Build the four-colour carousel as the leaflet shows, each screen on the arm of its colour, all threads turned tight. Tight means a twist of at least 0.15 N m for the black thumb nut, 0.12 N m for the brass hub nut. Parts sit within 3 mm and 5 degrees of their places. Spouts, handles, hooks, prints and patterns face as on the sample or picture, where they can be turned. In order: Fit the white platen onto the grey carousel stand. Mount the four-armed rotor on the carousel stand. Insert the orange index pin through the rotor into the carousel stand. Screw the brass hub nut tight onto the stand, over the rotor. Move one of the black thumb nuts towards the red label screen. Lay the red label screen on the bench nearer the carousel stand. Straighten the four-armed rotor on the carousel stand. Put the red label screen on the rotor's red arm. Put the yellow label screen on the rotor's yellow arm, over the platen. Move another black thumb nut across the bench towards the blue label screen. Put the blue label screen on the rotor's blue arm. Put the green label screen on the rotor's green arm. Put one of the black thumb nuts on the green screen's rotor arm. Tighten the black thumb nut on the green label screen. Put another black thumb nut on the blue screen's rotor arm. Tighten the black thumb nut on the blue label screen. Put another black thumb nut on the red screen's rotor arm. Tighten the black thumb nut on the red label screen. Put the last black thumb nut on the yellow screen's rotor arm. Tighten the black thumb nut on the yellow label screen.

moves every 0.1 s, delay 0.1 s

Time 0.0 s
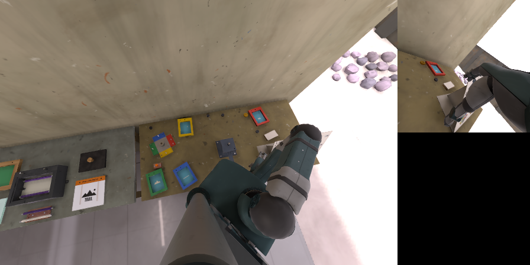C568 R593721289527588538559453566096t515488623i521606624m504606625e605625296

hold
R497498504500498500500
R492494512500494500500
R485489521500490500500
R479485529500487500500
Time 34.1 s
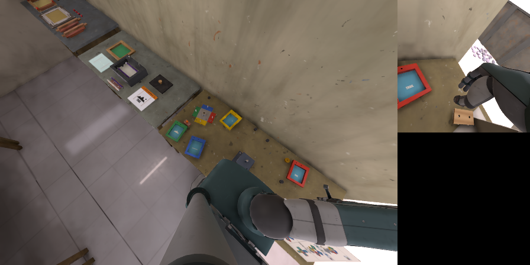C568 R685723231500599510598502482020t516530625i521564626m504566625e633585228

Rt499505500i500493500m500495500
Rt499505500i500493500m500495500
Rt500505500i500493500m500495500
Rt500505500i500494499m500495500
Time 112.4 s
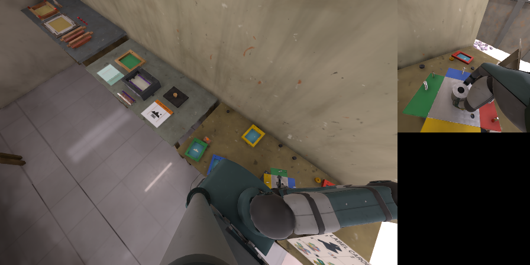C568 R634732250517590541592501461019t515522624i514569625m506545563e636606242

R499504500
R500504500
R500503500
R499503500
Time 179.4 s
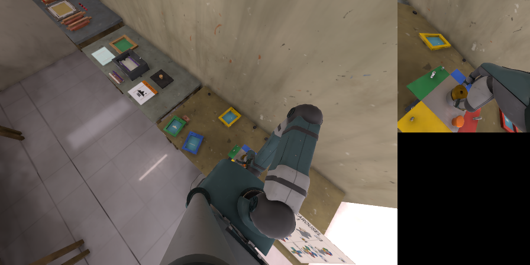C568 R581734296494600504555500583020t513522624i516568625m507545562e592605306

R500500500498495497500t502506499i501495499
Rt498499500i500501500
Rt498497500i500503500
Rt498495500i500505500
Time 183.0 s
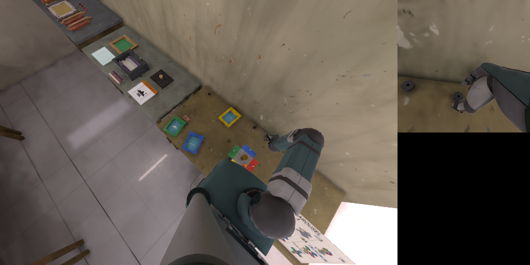C568 R643760341487593534593500536028t515517624i515577626m507543574e609627293

R500500499500500500500
R500501500t500501500i500498500
R503507501t500506499i500494499m500500499
R506512502t500503500i500496500m499500500
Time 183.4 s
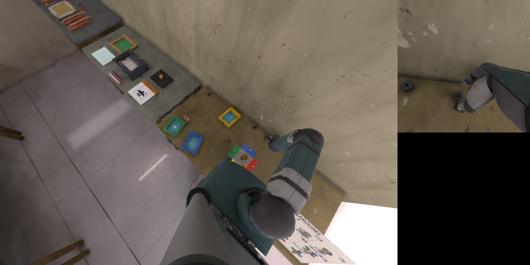C568 R643761341487593534593500536026t515518624i515575626m507543574e609629292

R506514501t500506499i500494499m500500499
R503514500t500499500i501500500m500500501
R501513500i500501500
R500511500501500500500t500498501m500500501
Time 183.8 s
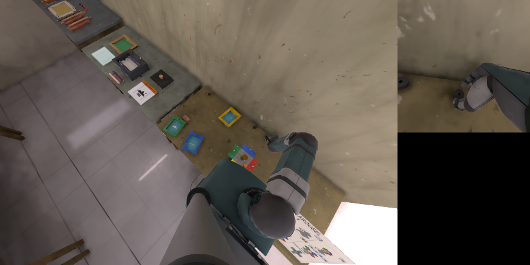C568 R645767342487593534593500536021t515522624i516572625m506543574e608634291

hold
hold
R501500500500500500500
Rt500506500i500495500
hold
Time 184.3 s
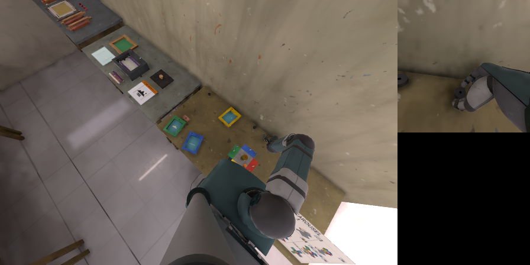C568 R645769342487593534594500535023t515520625i515573625m506543575e607637290

Rt500506500i500495500
Rt500505500i500495500
Rt500504500i500495500
Rt500505500i500495500
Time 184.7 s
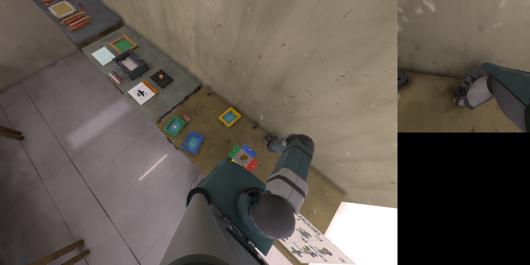C568 R645769342487593534594500535014t515527625i515568625m506543575e607638290

Rt500504499i500496499m500500499
Rt500510497i501491497m500500497
Rt501515495i502485495
Rt501515495m500500497
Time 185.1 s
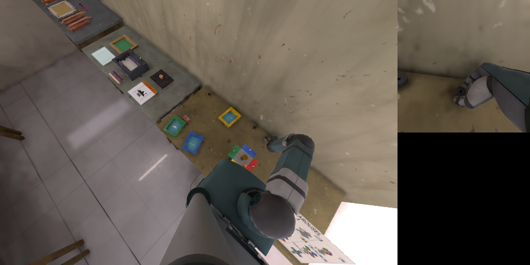C568 R645769342487593534594500535012t515528625i515566625m506543574e607638290

Rt502516496i502485496m500500497
Rm500500497
Rm500500497
Rm500500497
hold
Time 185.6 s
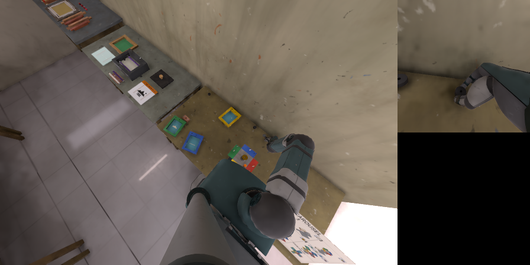C568 R645769342487593534594500535010t515529624i515566625m507543569e607638290

R500495498i503484495m500500497
R500487496
R502481488500502500500m500500497
R504479476500504500500
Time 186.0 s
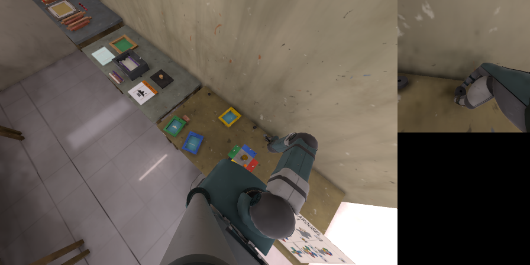C568 R645765340488593534594500535010t515529624i516566625m507544565e608635291

R506481464500506500500
R508486457500508500500t502515495m500501499
R509492453500509500500
R509497451500510500500
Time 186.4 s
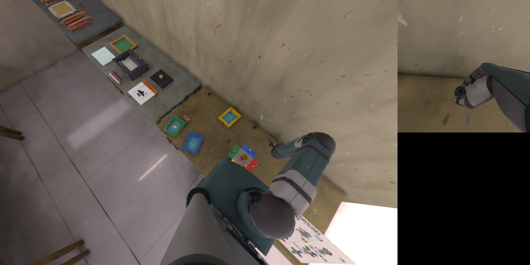C568 R648758325491593536597499525011t515529624i516566625m507544563e615624287

R509502451500510500500
R509507452500510500500
R508512456499509500500
R506514463499508500500
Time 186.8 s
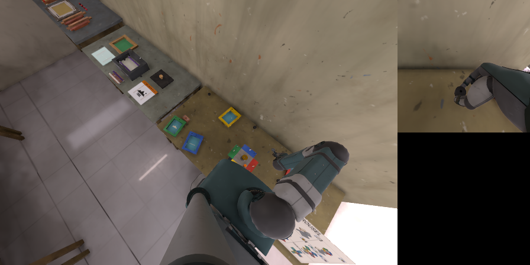C568 R652760304496593537599500511011t515529624i516566625m507544563e622624278

R505514474500506500500
R504514484
R502514491499502500500
R501513496
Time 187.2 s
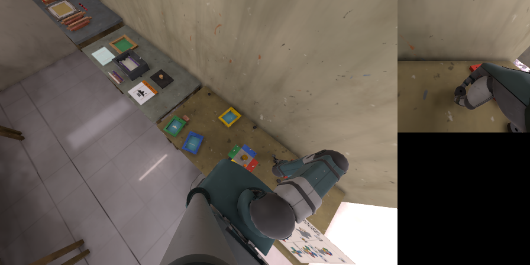C568 R654766295499593537600500504011t515529624i516566625m507544563e625629271

R500509499500500500500
R500504500
hold
hold
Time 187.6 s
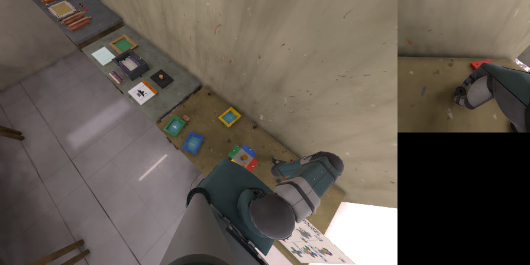C568 R654769294499593537600500503011t515529624i516566625m507544563e624633270

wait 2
Rt501508498i501492498
Rt501500500i500499500
Rt500498500i500502500
Rt500496500i500504500
Rt500492500i500508500m500499503
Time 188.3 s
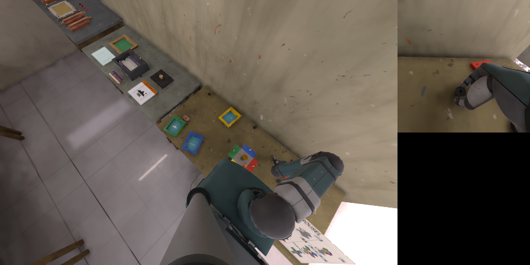C568 R654769294499593537600500504014t515527624i516567626m507544563e624633270

Rt500492500i500508500m500500506
Ri500504500m500499507
Rt500498500m500500506
Rm500500505
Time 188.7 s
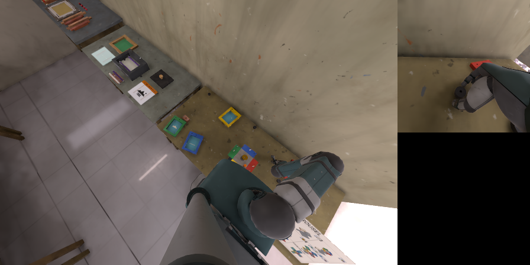C568 R654769294499593537600500504025t515519624i516575625m507544569e624633270

hold
Rm500500503
hold
hold
R501489499
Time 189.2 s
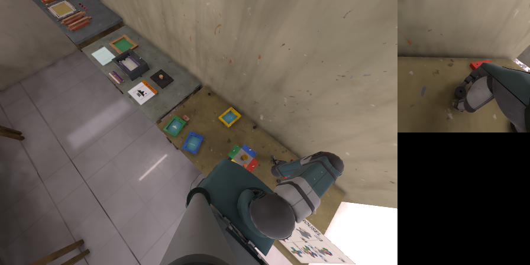C568 R654769294499593537600500504025t515519624i516574625m507543574e624633270

R505478497500502500500
R516473489501505500500t500505499i500495499m500500499
R528474482502509500500t500503500i499497500m499500500
R538478476503511500500t500505499i500495499m500500499
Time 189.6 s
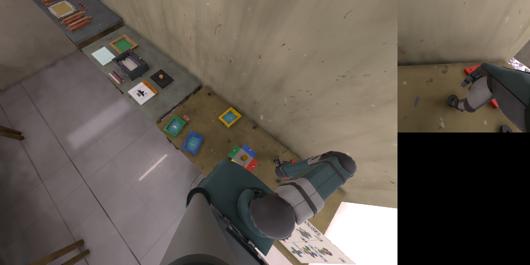C568 R661759290502592538600499496020t515522624i515571625m506543574e628623266

R543484472503512500500t500499500i500501500m500500501
R545491470503512500500t500505499i500495499m500500499
R547497470503512499500t500498501i500502501m500500501
R547503469503512499500t500504500i500496500m500500499
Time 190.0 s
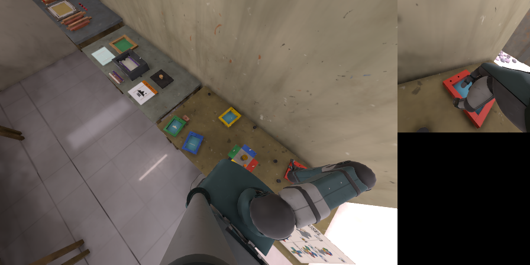C568 R677754280508591541598500481017t515524623i515569625m506543574e632620258

R546507469503511499500t500498501i500502501m500500501
R541511472502509499500
R534513476502508499500
R525511481501506499500
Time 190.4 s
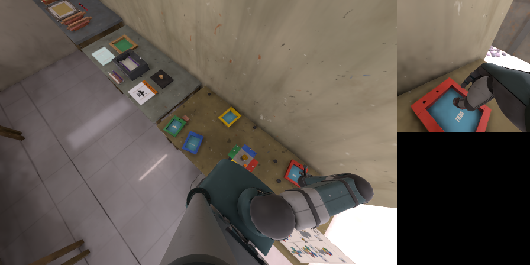C568 R696758269515589543594500466019t515524624i515571626m506543574e633627249

R516507487501504499500t500499500
R508504493
hold
hold
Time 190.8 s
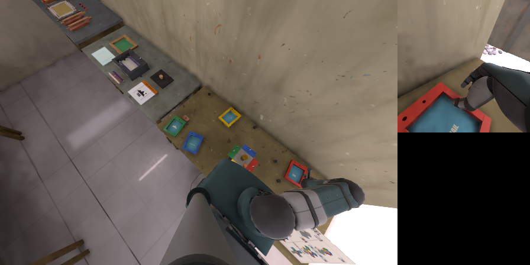C568 R702761265518588544592500461020t515523624i515571626m506543575e633634245

hold
hold
R499506500t500501500i500498500
R499512500t501508499i501491498m500500499
R499515500t500503500i500497500m499500500
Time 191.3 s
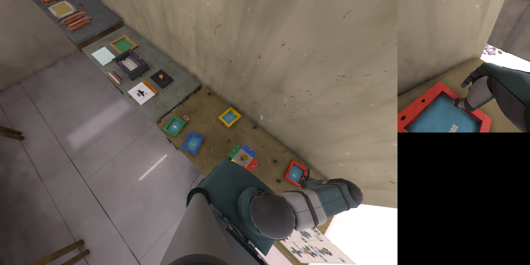C568 R702762264518588543592500461019t515523624i515570626m506543575e632635244

R500513500t501510498i501490498m500500498
R500512499t499499500i499502500m500500501
R500510499i499502500
R500506500t499495501i499505501m500500501
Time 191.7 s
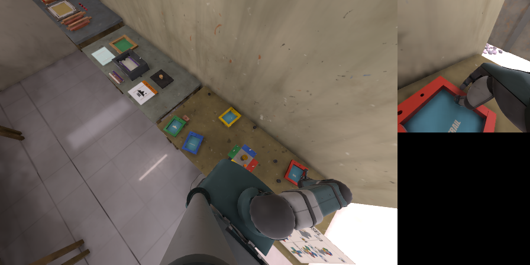C568 R702768264518588543592500461010t516529624i516564625m506543574e630641244

Rt500498501
hold
Rt500506500i500495500
Ri500495500
Rt500506500i500495500
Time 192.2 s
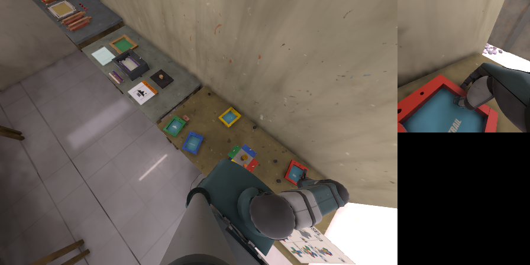C568 R702769265518588543592500461013t515527625i515567625m506543575e629643244

Rt500505500i500495500
Rt500499500i500497500
Rt501514495i502485495m500500498
Rt503529487i505472486m500500497
